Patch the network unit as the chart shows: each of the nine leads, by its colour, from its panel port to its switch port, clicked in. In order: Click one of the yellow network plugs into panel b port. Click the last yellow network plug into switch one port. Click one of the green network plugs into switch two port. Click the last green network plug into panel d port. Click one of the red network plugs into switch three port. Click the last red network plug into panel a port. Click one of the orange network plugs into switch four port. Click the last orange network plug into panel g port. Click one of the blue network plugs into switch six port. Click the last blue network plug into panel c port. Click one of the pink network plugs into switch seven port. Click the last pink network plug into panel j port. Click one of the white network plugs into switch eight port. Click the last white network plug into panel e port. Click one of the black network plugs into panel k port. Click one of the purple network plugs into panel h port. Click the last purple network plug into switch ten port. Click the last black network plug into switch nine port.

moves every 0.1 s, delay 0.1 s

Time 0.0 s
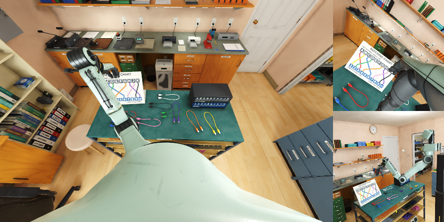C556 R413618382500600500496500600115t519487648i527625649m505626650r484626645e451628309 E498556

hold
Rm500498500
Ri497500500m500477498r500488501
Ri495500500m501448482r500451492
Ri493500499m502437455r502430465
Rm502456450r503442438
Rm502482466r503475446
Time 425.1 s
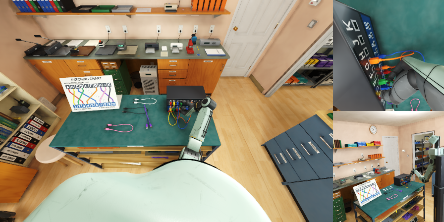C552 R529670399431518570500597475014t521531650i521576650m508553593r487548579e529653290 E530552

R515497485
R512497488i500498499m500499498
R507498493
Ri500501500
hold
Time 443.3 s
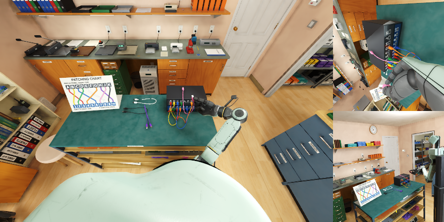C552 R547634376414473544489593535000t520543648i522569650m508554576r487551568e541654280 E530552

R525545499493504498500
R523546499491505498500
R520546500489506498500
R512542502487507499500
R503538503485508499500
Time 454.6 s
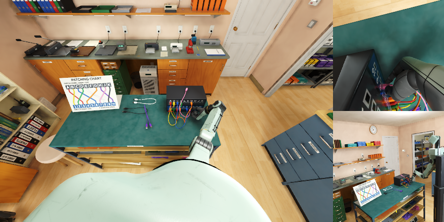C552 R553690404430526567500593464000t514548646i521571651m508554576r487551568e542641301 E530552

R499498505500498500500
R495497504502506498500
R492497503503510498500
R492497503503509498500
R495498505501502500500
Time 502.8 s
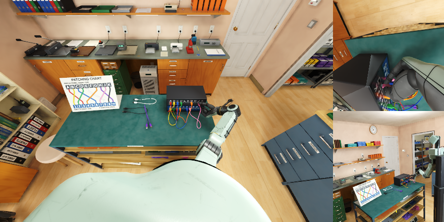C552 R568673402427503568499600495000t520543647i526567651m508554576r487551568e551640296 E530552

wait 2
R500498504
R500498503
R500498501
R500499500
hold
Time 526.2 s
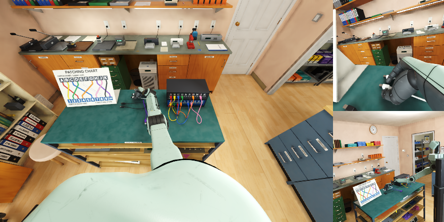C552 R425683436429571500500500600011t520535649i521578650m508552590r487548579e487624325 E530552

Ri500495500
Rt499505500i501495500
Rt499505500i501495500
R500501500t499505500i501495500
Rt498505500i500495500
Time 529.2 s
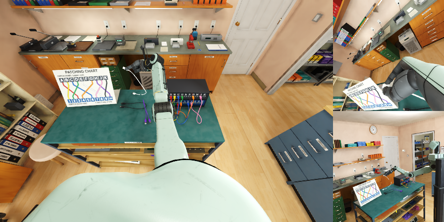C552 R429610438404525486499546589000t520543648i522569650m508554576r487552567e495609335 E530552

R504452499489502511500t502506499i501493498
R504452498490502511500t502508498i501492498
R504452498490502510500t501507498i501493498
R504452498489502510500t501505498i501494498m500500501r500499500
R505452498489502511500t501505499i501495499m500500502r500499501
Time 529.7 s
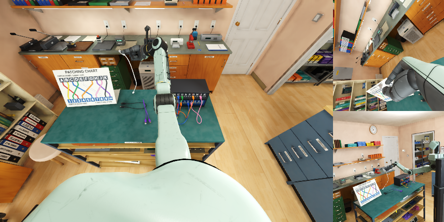C552 R431582437401502488492563577000t521543648i522569650m508554575r487552567e497599339 E530552

R505451497490502511500r500499502
R504451497490502510500i501494498
R503452497489502510500m500500501
R503452497489502510500
R504452497490502510500t501506498
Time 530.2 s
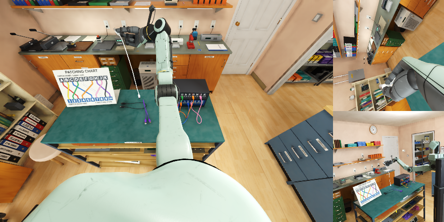C552 R433554436402481494481575563000t521542649i522569650m508554578r487551569e499588342 E530552

R504453497490502510500t501505498i500495498
R504458497491502509500
R503464497493501508500t502506498i501493498
R503472497494501506500t502505499i501495499r500500499
R502480498495501505500t501505499
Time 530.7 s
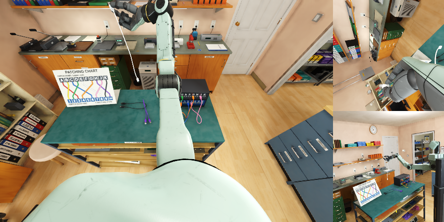C552 R435529435407464502470581550000t521542648i522569650m508554578r487551569e500577344 E530552

R501486499r500500501
R501494499499500501500
R500499500500500501500
hold
hold
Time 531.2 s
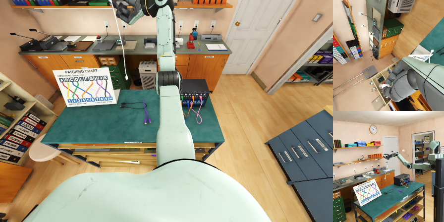C552 R436523434409459505466582546000t521542648i522570650m508554578r487551570e501574345 E530552

hold
R501500499
B500500497
B500500489
B500500476
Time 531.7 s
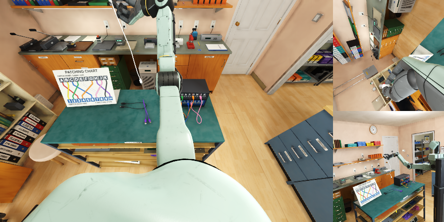C552 R436523434409459505466582547000t521542648i522570650m508554578r487551570e501575345 E530552

B500500464
R504499500 B500500455
B500500448
R502499500 B500500443
B500500441
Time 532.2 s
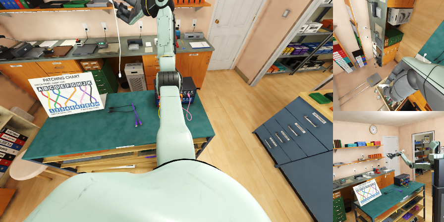C552 R436523435409459505466582547000t521542648i522570650m508554578r487551570e501575345 E530552

B500500442
B500500445
B500500451
R499500499 B500500460
Rt499505499m500499501 B500500471
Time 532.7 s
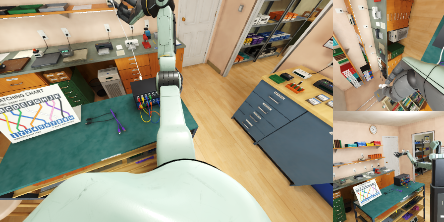C552 R436523435409459505466582547000t521542648i522570650m508554578r487551570e501574345 E530552

B500500483
R496500499 B502500494
B512500499
B525500500
Ri501494498 B535500500
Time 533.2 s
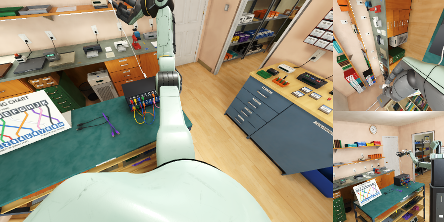C552 R436522434409459505466582547000t519543649i522570650m508553579r487551570e501575346 E530552

B536500500
B530500499
B516500499
hold
hold
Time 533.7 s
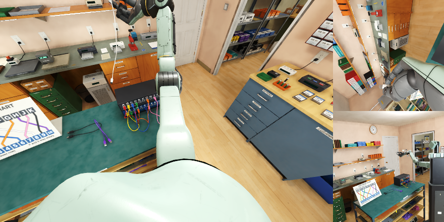C552 R436524434409459505466582546000t519542649i522569650m508553579r487551570e500574343 E530552

hold
hold
hold
hold
hold
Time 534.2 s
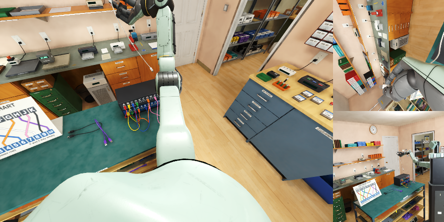C552 R436523434409459505466582547000t519542649i522569650m508553579r487551570e500575344 E530552

hold
hold
hold
hold
hold
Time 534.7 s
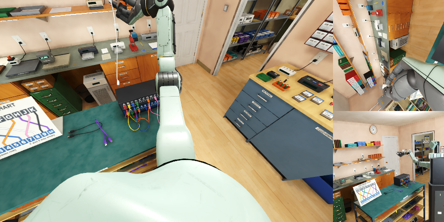C552 R436523434409459505466582547000t519542649i522569650m508553579r487551570e501575344 E530552

E504500
E524500
E554500
E582500
E596500
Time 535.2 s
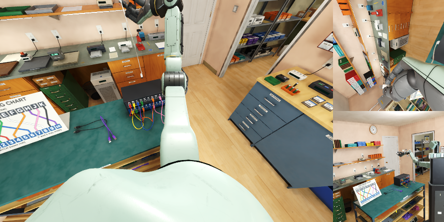C552 R454523439410459513470582550000t519542649i522569650m508553579r487551570e511575344 E535552

E588500
E560500
hold
hold
hold
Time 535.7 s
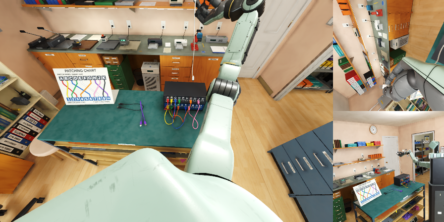C552 R539523440422459548492582557000t519542649i522569650m508553579r487551570e554575331 E558552

hold
hold
hold
hold
hold
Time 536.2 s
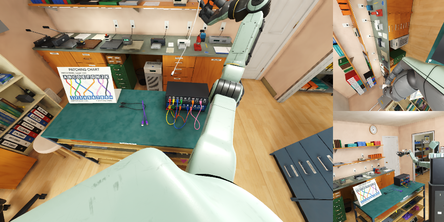C552 R542523440423459549493582557000t519542649i522569650m508553579r487551570e555575330 E559552

hold
hold
hold
hold
hold
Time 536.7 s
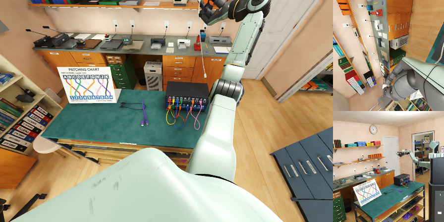C552 R542523440423459549493582557000t519542649i522569650m508553579r487551570e555575330 E559552

hold
hold
hold
hold
hold
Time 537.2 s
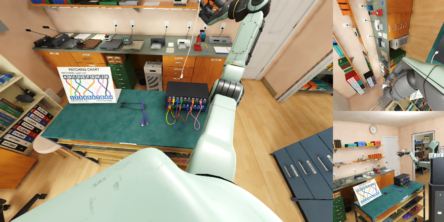C552 R542523440423459549493582557000t519542649i522569650m508553579r487551570e555575330 E559552

hold
hold
hold
hold
hold
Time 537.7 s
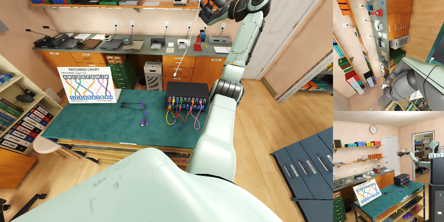C552 R542523440423459549493582557000t519542649i522569650m508553579r487551570e555575330 E559552

hold
R500501499
R500507496
R500516493
R500525489
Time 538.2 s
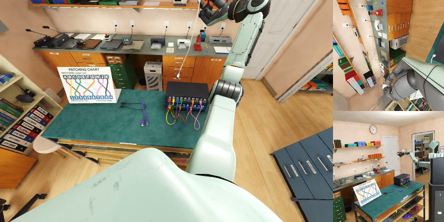C552 R542524439423459549493582557000t519542649i522569650m508553579r487551570e555577330 E559552

R500532486
R499539480500500500500t501506498i500493498
R497542475t502508498i501492498m500501499r500500499
R497541469t501509497i501491497m500501498r500500498
R497539464500499500500t502510497i502489497m500501498
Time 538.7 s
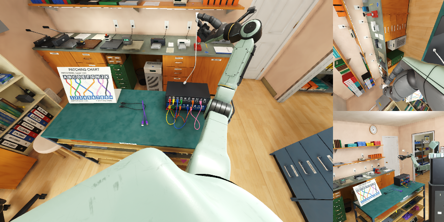C552 R541543430423459550494582557000t519543648i522569650m508553579r487551570e554600324 E559552

R497538461t502511497i502488496m500500498
R496536460t502512497i502487496r500501499
R496535460500498500500
R496535460499497499500
R496534460498496499500t501513496
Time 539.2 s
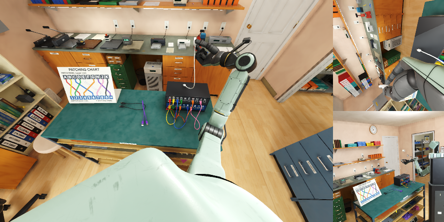C552 R540564409424460550494582556000t519543649i522568650m508554576r487552568e552626309 E559552

R497534460498496500500
R497534460498496500500
R499535460497496499500
R503535462496496499500
R508537463495496499500
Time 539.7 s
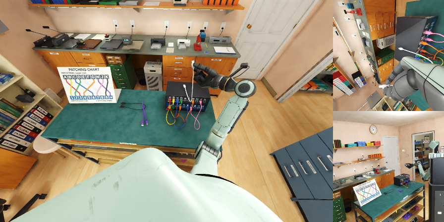C552 R538583386421463548492585552000t518543649i522568650m508554576r487552568e549643292 E559552

R511537463494496499500
R512537465494496498500
R516539472494497498500
R521541479494499499500
R527542487494501499500
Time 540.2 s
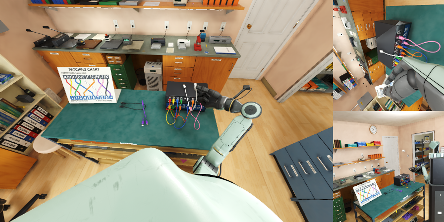C552 R544604368418470548491590542000t518543649i522568650m508554576r487552568e547652277 E559552

R530542494493503498500
R532541497493503498500
R531542496494503499500
R530542496493504499500
R529542497492505499500
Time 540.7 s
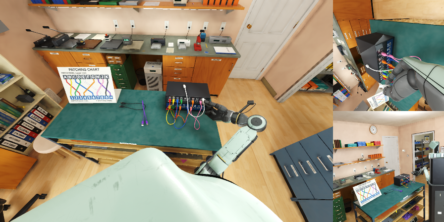C552 R560628363420477555494595532000t518543649i522568650m508554576r487552568e548655270 E559552

R520540500489506499500
R509538502485508500500
R502537504483509501500
R501535504483509501500
R502535504483509501500
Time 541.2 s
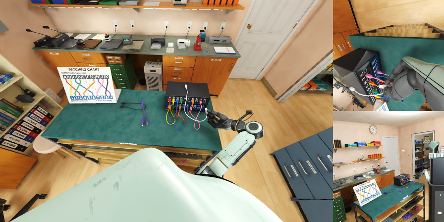C552 R570651364427491568496599510000t518543649i522568650m508554576r487552568e547656268 E559552

R501534508484508502500
R496531521489506501500
R490525533494503500500
R481516529
R474507518499501499500
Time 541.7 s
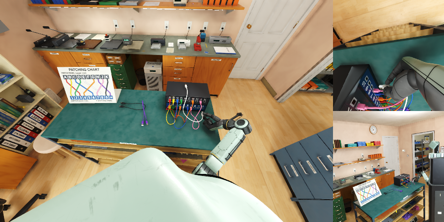C552 R568669373436505576493599487000t518543649i522568650m508554576r487552568e544655272 E559552

R475502508
R481499503t502510497i502489496
R490499501t501506498i501493497
Rt501505499i501494498m500500501r500499501
R500500500
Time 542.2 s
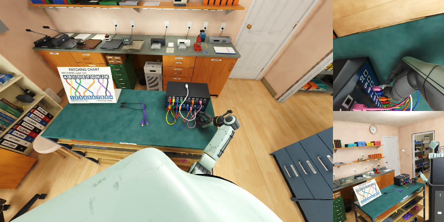C552 R558671379436507577494599486000t518542649i522568650m508554576r487552568e539657273 E559552

Rm500500502r500499502
Rt501506498i501494498
hold
hold
hold
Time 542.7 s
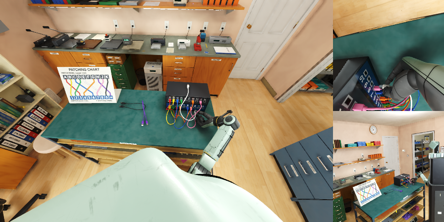C552 R558671379436507577494599486000t519542649i522569650m508554578r487551570e539657272 E559552

hold
R500500504499500501500
R501501509497500501500t501508498i501491498
R501502513495500501500t501509497i501491497m500500499r500500499
R501502514495500502500i502490497m500500498r500501498
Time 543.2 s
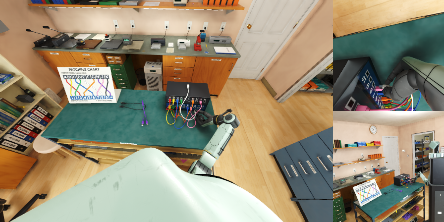C552 R558672381436508577493598483000t519542648i522569650m508554578r487551570e540656274 E559552

R501503512497500501500
R501503509498500500500
R501502506t501509498i501491497
R501501505
R500500504
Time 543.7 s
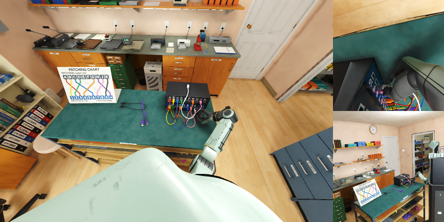C552 R559673387436511576491597479000t519542648i522568650m509554576r487552568e543653280 E559552

R500499504
R500500503502500499500
R500500503504500499500
R499500504t501510497i502489496
R499500504t501512496i502487495
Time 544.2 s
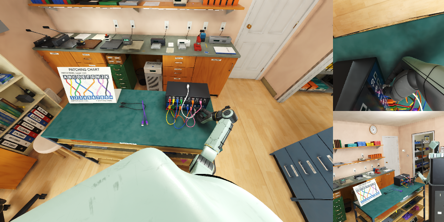C552 R559673388436509576492598482000t519543649i522569650m509554576r487552568e543652281 E559552

Rt502514496i503485495
Rt502515495i503483494
Rt502517494i503481493
Rt503518494i503479492
R499499503
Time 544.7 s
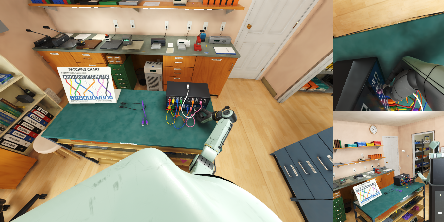C552 R558673389436509576492598482000t518544648i522569650m509554576r487552568e543652281 E559552

R499500504
R499501505
R499501505
R499500504
R499499504
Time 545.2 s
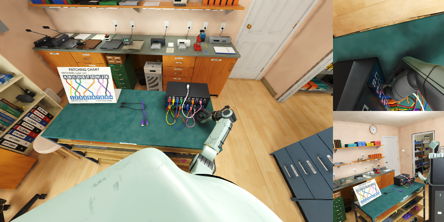C552 R558674390436509576492598482000t517544648i522569650m509554576r487552568e543652282 E559552

hold
hold
R499500502
R499500500
R499500500
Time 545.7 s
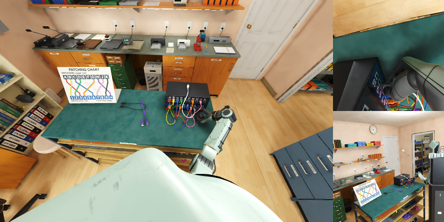C552 R559674390436509576492598482000t518544648i522568650m509554576r487552568e543652282 E559552

hold
hold
Rt502509497i502489496
Rt499500500i500499500
Rt500499500i500501500
hold
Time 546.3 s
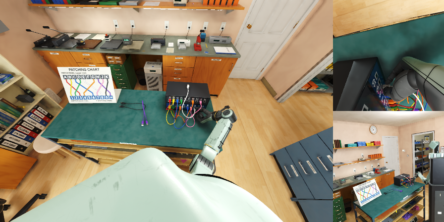C552 R558674389436509576492598482000t517542648i521570651m509554576r487552568e542652281 E559552

Rt500499500i500501500
hold
Rt500495500i499505500m500500501r500500501
Rt501495500i499506499m500501504r500498505
Rt502496500m500499505r500497508
Ri500502500m499499509r500497508
Rt501500500m499499505r500499506
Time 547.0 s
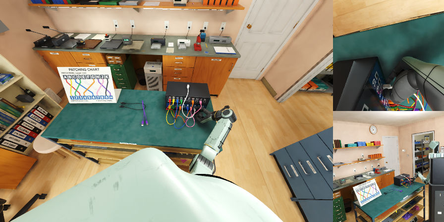C552 R558674389436509576492598482009t518537648i521576650m509554580r487550573e543652281 E559552

Ri500499500m499501504
R500499499i500499500m500500503r500500502
R499499497500500498500m500500503
R499498496501500496500r500500501
R499498497501501495500m500500502
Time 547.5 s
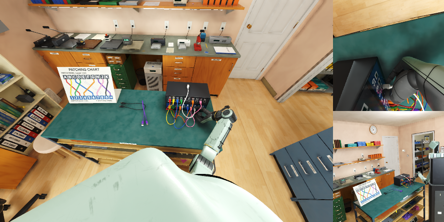C552 R558674389436510576493598482009t519537648i521576650m508553587r487548579e542652281 E559552

R499499498
R499499499500500499500
R500500500
hold
hold
